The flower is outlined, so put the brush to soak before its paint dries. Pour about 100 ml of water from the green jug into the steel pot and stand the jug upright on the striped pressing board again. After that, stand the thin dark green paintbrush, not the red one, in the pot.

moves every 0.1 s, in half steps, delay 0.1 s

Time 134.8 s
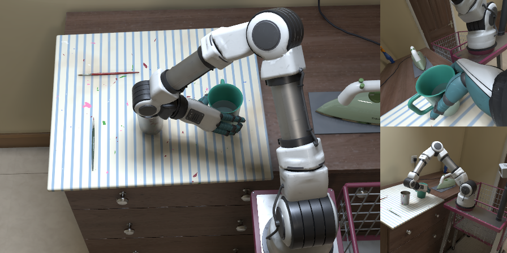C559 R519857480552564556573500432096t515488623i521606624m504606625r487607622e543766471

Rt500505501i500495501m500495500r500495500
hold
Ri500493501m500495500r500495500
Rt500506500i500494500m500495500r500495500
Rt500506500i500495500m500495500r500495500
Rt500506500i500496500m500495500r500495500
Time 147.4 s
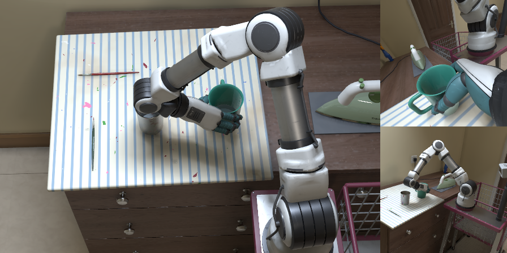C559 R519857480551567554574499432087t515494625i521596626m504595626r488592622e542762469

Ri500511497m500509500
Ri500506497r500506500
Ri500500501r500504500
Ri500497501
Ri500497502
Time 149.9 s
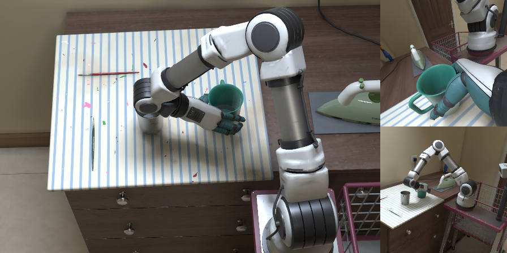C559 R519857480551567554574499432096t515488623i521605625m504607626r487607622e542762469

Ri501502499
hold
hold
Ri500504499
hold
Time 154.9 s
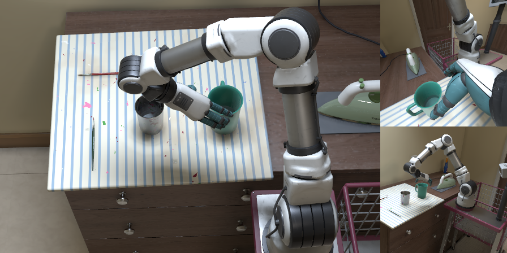C559 R510833470542579544573498432096t515487623i521606624m504607626r487607622e548749455

hold
hold
hold
hold
hold
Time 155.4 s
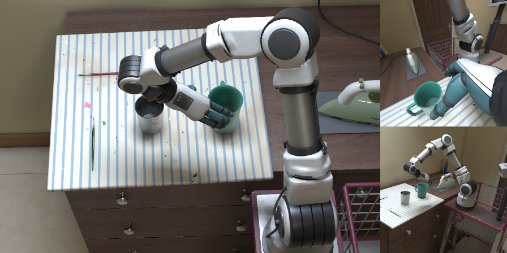C559 R510833470542579544573498432096t515487623i521606624m504607626r487607622e548749455

hold
hold
hold
hold
hold
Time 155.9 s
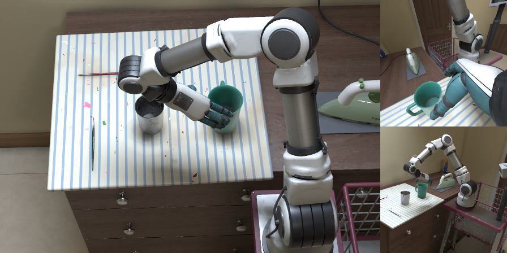C559 R510833470542579544573498432096t515487623i521606624m504607626r487607622e548749455

hold
hold
hold
Ri499500500m500494500r500499500
Ri497500500m500474496r500481501
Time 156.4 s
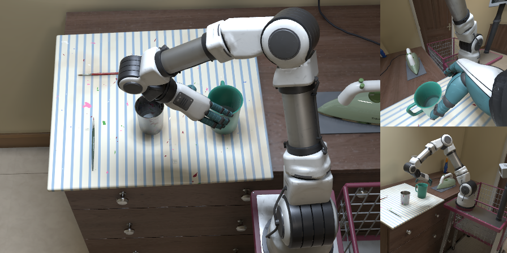C559 R510833470542579544573498432096t515487623i521606624m504607626r487607622e548749455

Ri495500500m501448478r501451489
Ri495499500m502445455r502437460
Rm502465458r502456449
Rr502481459
Rm501497492r501497482
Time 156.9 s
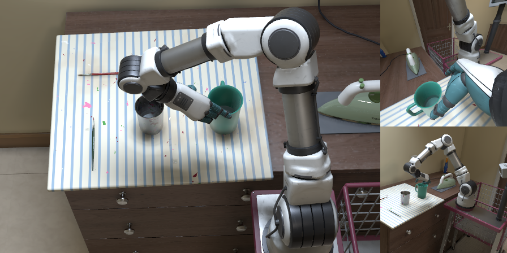C559 R510833470542579544573498432072t515487623i515605624m506544580r490540574e548749455

Rm500499494r501499493
Rt500505502i500498501r500501496
R494494500499504503500t500516501i500488501r500501497
R482492502497512503500t500517499
R463490504494522506500i500487497
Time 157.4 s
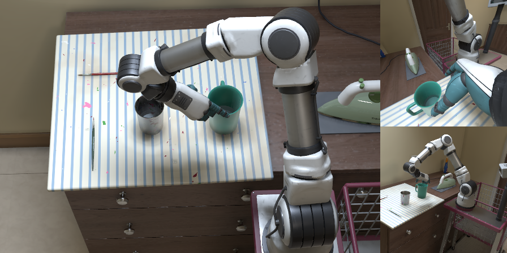C559 R508832470543580542571499430053t515501624i515595625m506543574r490540566e547750456

R449490507491528510500t500508492i500488488e477526525
R439488508490534514500t501511486i501486483e472528524
R435488507490536514500t501510486i501489486e472530524
R437488507491536516500t501511489i501490493e477530525
R437488507493536515500t501513495i501490498e478528522
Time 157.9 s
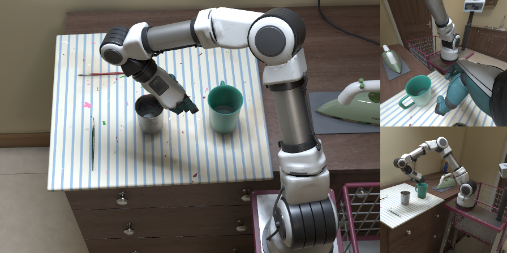C559 R492831472543588522548498412028t516516608i516575608m506543574r490540566e541757463

R439490506494536515500t501511498i501493500e481526519
R438492504495538516500t501508498i501494498m500500498r500500498e482524517
R442494503495538516500t500501500i500495500m500501500r500500499e486520515
R442494503497538516500t500501500i501496499
R444496502497538516500t500507497i502487495m500500498r500500498
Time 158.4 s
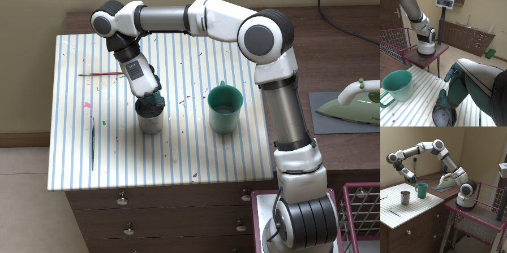C559 R475829473535593505516499401013t517527606i517565607m506544574r490540565e537762466

R446498502499538517500t500502500i500499500m500500501r500500501
R447500499501536516500t500503499i500497500m500499500r500500501
R446502497501538515500t500498502i499505503m500500502e499502503
R448504497501538515500e500498500
R452504495503538514500
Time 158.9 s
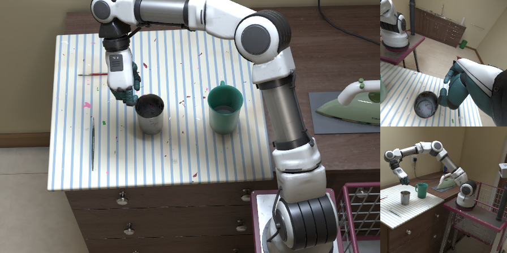C559 R460831473523597495483499402008t517530606i518563607m506543574r490540566e536764468

R454508495505538513500
R455510492505538513500
R458514489505540513500
R461516486506540511500e513482487
R463520485506540511500e509478482
